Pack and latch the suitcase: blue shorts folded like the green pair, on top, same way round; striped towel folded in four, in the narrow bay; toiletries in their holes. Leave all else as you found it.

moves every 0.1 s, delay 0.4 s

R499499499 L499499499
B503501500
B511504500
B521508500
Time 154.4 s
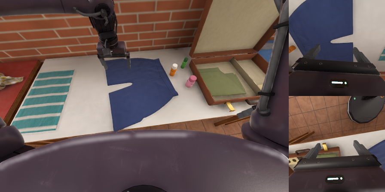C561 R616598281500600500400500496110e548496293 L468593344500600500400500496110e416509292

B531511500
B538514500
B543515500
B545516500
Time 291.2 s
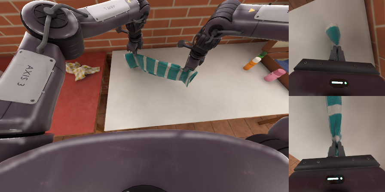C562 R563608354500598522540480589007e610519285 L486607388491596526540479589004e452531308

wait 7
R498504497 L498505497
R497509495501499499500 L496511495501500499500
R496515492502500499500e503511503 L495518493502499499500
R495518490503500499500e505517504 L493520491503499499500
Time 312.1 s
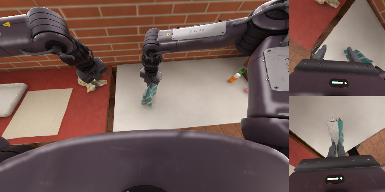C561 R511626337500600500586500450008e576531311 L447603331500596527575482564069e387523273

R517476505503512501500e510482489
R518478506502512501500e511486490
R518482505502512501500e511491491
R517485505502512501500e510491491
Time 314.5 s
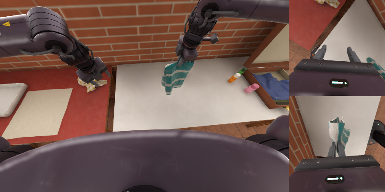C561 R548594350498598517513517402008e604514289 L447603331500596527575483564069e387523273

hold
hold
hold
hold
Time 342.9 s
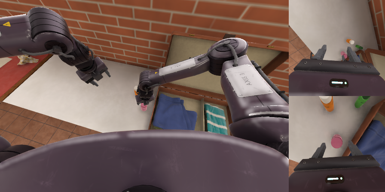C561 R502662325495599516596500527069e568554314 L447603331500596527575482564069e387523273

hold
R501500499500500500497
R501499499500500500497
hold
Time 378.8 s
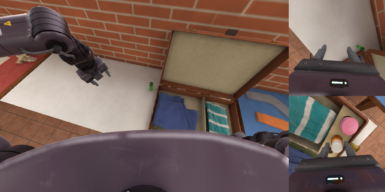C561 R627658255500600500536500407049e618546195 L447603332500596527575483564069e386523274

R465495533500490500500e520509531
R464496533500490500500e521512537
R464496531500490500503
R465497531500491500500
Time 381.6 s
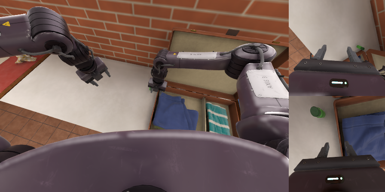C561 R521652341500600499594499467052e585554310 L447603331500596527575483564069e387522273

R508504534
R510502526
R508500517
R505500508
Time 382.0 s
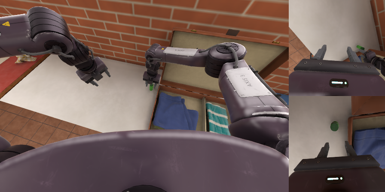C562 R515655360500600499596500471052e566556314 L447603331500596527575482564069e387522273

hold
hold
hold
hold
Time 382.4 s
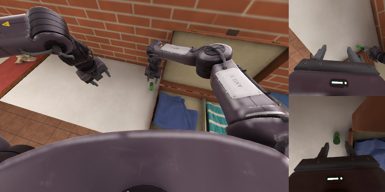C562 R518656369500600499596500471052e560557314 L447603331500596527575482564069e387522273

hold
R503499498
hold
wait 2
R501503498
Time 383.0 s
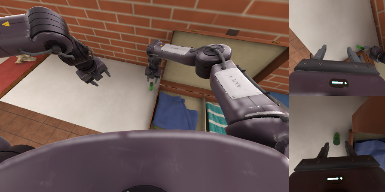C562 R518656369500600500596500471052e560557314 L447603331500596527575482564069e387522273

R501508498
R501514497
R500518497501499500496
R501519498
R501518499500500500495
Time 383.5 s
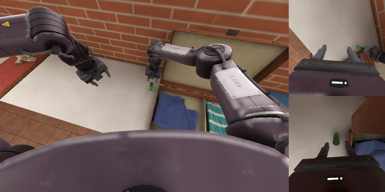C561 R518657369500600500596500471052e560559314 L447603331500596527575482564069e387523273

R501517498
R501514498
R501511498501500500497
R501507499
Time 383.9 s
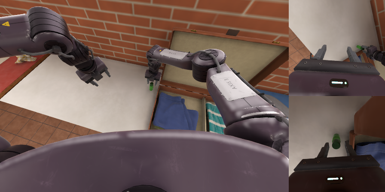C562 R518664369500600500596500472052e558562313 L447603331500596527575482564069e387522273

R502503498
R501500498500500500500
hold
R501499498500500500495
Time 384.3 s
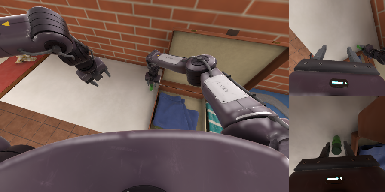C562 R518671369500600500596500472044e554566312 L447603331500596527575482564069e387522273

hold
hold
R501498498500500500495
hold
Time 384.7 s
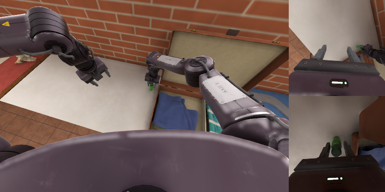C562 R518672369500600500596500472039e553567312 L447603331500596527575482564069e387522273

hold
R502499498500500500496
hold
hold
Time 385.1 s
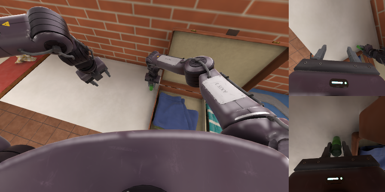C562 R518672369500600500596500472034e553567312 L447603331500596527575482564069e387522273

R501499497500500500495
hold
hold
R502499498
hold
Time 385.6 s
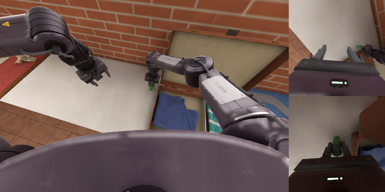C562 R518672369500600500596500472031e553567312 L447603331500596527575482564069e387522273

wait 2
R501489497
R500477496
R499467491
R497463483
R493465473e522476502
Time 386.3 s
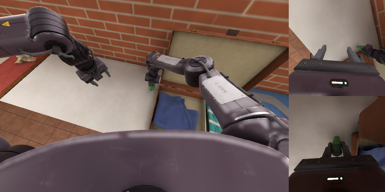C562 R518671368501600500596499472031e553567312 L447603331500596527575482564069e387522273

R491471465e521482500
R497479460500502500500e526490497
R506486460500505501500e527490497
R517492460499507501500e532488493
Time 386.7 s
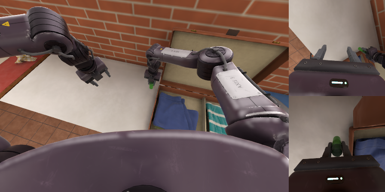C562 R517657364500600501596500472031e562559314 L447603331500596527575482564069e387523273

R526496461499507501500e535494491
R530499464499507500500e537499487
R531500468500508500500e534500486
R533500470500508500500
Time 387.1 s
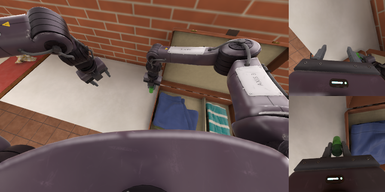C561 R517649347500600501594500467031e575553313 L447603331500596527575482564069e387523273

R535500471499507500500
R536500471499507500500
R537500472500508500500
R539500473500508500500
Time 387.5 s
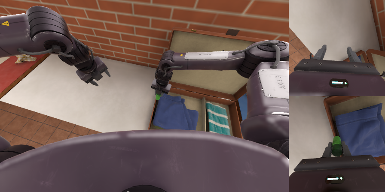C561 R529649332499600501590501456031e591551308 L447603331500596527575482564069e387523273

R539500473500508500500
R539500472500508500500
R538500472499507500500
R538500472499507500500
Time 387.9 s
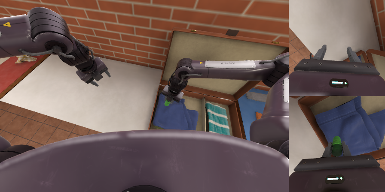C561 R545649320499600501584501446031e607551297 L447603331500596527575482564069e387523273

R537500471500508499500
R535500470500509499500
R534500470500509500500
R533500469500510500500
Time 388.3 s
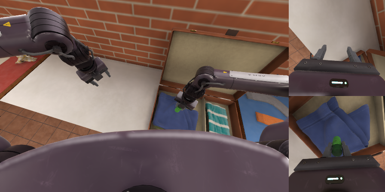C561 R562649309499600500577501436031e622551280 L447603331500596527575482564069e387523273

R532501468500510500500
R531502467500511500500
R531502467500511500500e498498442
R530502467500511499500e493499443
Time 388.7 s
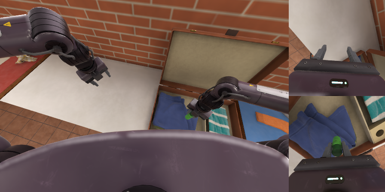C561 R578649296499600500568501426031e631551258 L447603332500596527575483564069e387523273

R530502466499511499500
R529502466500511500500
R529503464500510500500
R526502468500510500500e481492460
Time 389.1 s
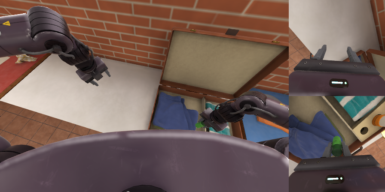C561 R592650282499600501555501416031e633549232 L447602332500596527575483564069e386522274

R522502473500509500500e483494470
R516502479500506500500e487497479
R511501485500504500500
R505500492
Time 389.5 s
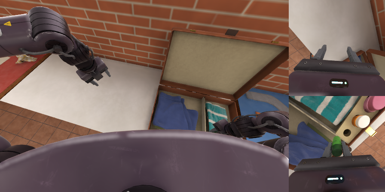C561 R605652268499600501540501409031e626546208 L447603332500596527575483564069e387523274

hold
hold
hold
hold
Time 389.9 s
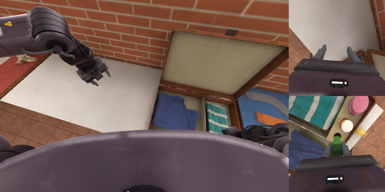C561 R612653260499600500532501405031e619544197 L447603332500596527575483564069e387523274

R499499500
R498499500
R498499500
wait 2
R499504499
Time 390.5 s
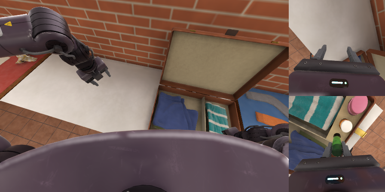C561 R611653260499600500532501405031e619544197 L447603332500596527575483564069e387523274

R500508499
R501510499
R500510498
R500509498
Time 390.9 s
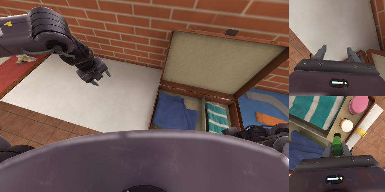C561 R611653260499600500532501405031e619544197 L447603332500596527575483564069e387523274

R500508499
R500505499
hold
hold
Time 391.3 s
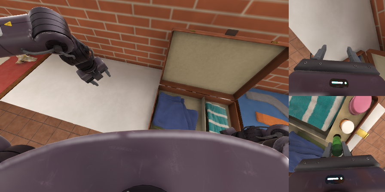C561 R611657260499600500532500405031e621545199 L447603332500596527575483564069e387523274

hold
R499500499
R499503499
R499504499
R499504499
R499504499e502504502
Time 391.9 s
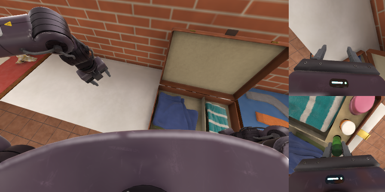C561 R612660260499600500532501405031e622545200 L447603332500596527575483564069e387523274

R499505499e502505502
R499505499
R499504499
R499504499
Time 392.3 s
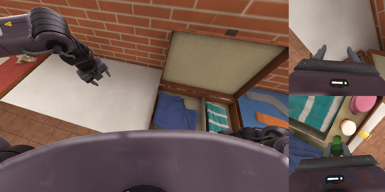C561 R611662260499600500532500405031e622546202 L447603332500596527575483564069e387523274

R499504499
R499504499
R499505499
R499505500
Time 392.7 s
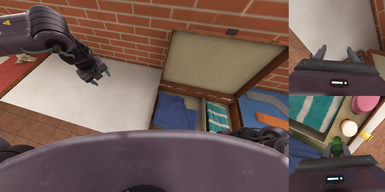C561 R611663260499600500532500405031e623546202 L447602332500596527575483564069e387522274

R499504500
R499504499
R499504499
R499504499
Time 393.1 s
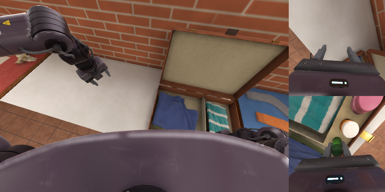C561 R611666260499600500532500405031e624547204 L447602332500596527575483564069e387522274

R499505499
R499505499e505498509
R499504500e507496512
R499499499e501502498
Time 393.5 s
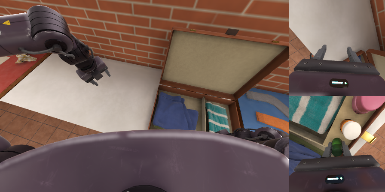C561 R611668260499600500532500405031e625548205 L447602332500596527575483564069e387522274

Re499504494
hold
hold
hold
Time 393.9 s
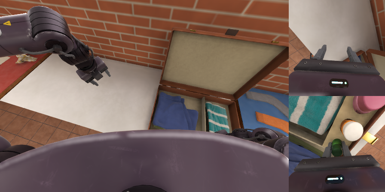C561 R612670260500600500532500405031e626547209 L447603332500596527575482564069e387523274

hold
R499499499500500500510
R499499499500500500509
hold
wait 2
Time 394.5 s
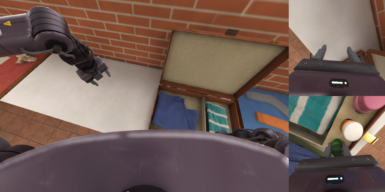C561 R611670260499600500532500405031e626548207 L447602332500596527575483564069e387523274

hold
hold
hold
R500498499 L499498499
R500493499e501494502 L499493499e500494500
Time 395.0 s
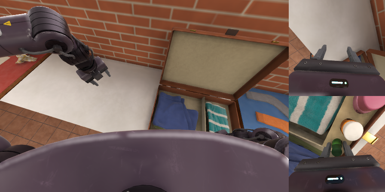C561 R611670260499600500532500405040e626548207 L447602332500596527575483564069e387523274

R499486499e501486502 L499486499e500486501
R499479499e501480502 L499479499e500479501
R499474499e500477500 L499474498e501477500
R499473499e499478499 L499473498e501478500
R499475499e500479499 L499476499e501479500
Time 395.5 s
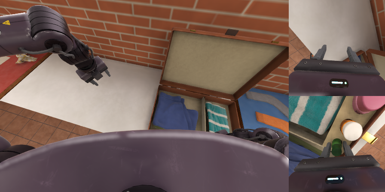C561 R612669260499600500532500405040e625547207 L447602332500596527575483564069e387522274

R500480499e501481502 L499480499e501480501
R500481499e501481502 L500481499e501480501
R500481500e501482502 L500481499e501481501
R499481499e501483501 L499481499e500482501
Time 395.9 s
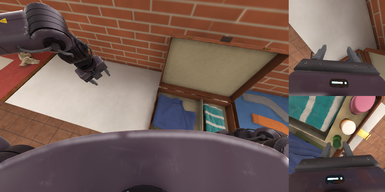C561 R611668260499600500532500405040e625547206 L447601332500596527575483564069e387522274

R499479499e501481501 L499479499e500480501
R499481498e502480503 L499481499e500480501
R499487498e503484506 L499487498e500483502
Le500491502
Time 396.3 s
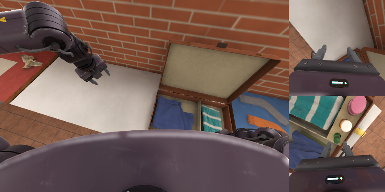C561 R612668260499600500532500405040e625547206 L447600332500596527575483564069e387522274

hold
L499500499
hold
R499498499
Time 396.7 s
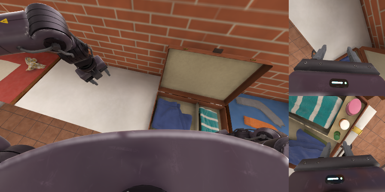C561 R611669260499600500532500405040e626547207 L447602332500596527575483564069e387522274

R499498500
R495498508500499500500e507500513 L497499499
R490496518500498500500e512497527 L496499499e500496497
R484494528500496499500e515496542 L494500500e499494495
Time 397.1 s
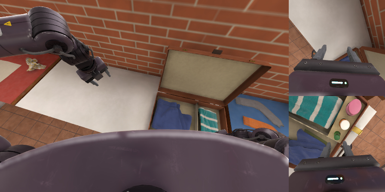C561 R611670260499600500532500405040e626548207 L447603332500596527575483564069e386523274

R479493536500495499500e515498550 L492500501e498495494
R476492539500495500500 L491500500
R475491539500495500500 L490499500
R475490538500495500500 L490499498
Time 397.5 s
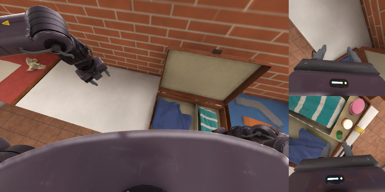C561 R609669266500600500534500406040e630546218 L446602332500596527575483564069e386521273

R475489536500495500500 L490499498
R475488535500495500500 L490499499
R475488536500495500500 L490499500
R474488535501496500500 L490499501
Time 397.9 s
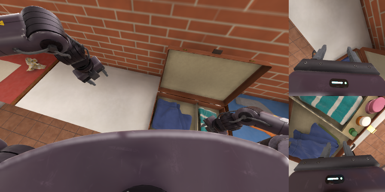C561 R600666280500600500541500409040e633548233 L443602332500596527575483564069e385521270

R473488535 L489500501
R473487535501502500500 L489499500
R473486536502505500500e485499542 L490499499
R472485537502506500500 L490499499
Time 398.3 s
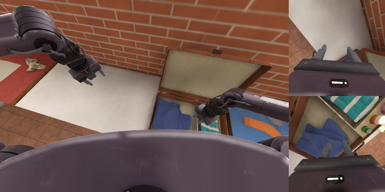C561 R589661297500600500548500412040e633552252 L439602332500596527575483564069e383523268

R471485537502506500500 L489499499
R471484536503506500500e479495537 L489499500
R471483535503507501500e476493535 L489500500
R472481532502507501500 L488500500
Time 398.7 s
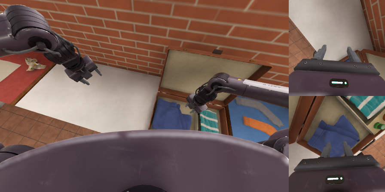C561 R577656313500600502546502411040e628553269 L435602333500596527575483564069e381525265

R471480528502506500500 L488499499
R471479524503506500500 L488499499
R471478520503506501500 L488499500
R472474516503507501500e479489518 L488499500
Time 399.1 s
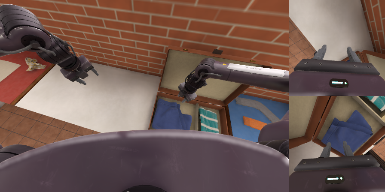C561 R565649329500600505537505407040e619551284 L430602333500596527575483564069e380527262

R473470513503508501500e480480517 L488499500e499501496
R475467510504508501500e479472514 L486499500
R476464509504508501500e479466511 L486499500
R479464508503507501500e479466508 L487499500
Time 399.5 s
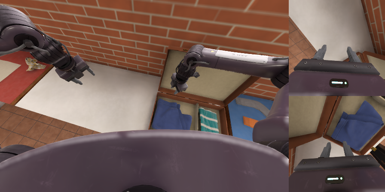C561 R552641340500600509528508404040e610549295 L425603334500596527575482564069e378529259

R483467507503506501500e482468504 L489499500
R488474504502505501500e486474501 L492499500
R492482502501503501500e490484501 L495499500
R497491501
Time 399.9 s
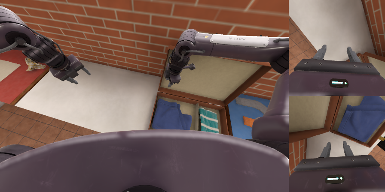C561 R540626346500599514516514402040e602536300 L419602334500596527575482564069e377530256

R501497500
hold
hold
hold
